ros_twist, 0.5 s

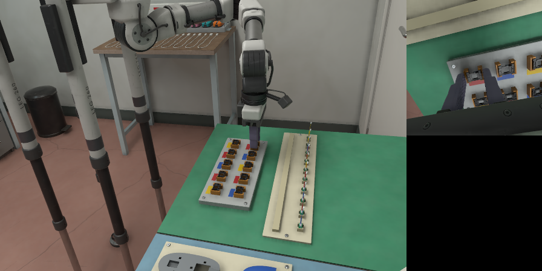R 607 -98 836, 0 0 -100, 0 -100 0, 29. Base. Camera 752 -934 1346, -29 82 -50, 95 29 -8

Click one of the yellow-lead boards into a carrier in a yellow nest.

twist: {linear: {x: 0.097, y: 0.067, z: 0.068}, angular: {x: 0.00, y: 0.00, z: 0.02}}
gripper: {position: 0.018}
cmd_vel: {linear: {x: 0.000, y: 0.000}, angular: {z: 0.000}}
